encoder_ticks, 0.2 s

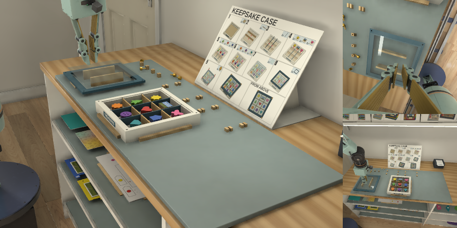R joints 92 27 124 19 37 15, 74 -569 115, 19 10 -98, -83 54 -11, 15. Torso joints 48. Base. Camera -1113 -1340 546, 84 33 -43, 37 -93 0
3095,2354,3459,2259,2465,2217,15,48,0,0,2048

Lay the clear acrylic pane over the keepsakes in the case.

3166,2379,3449,2369,2529,2015,15,48,0,0,2048
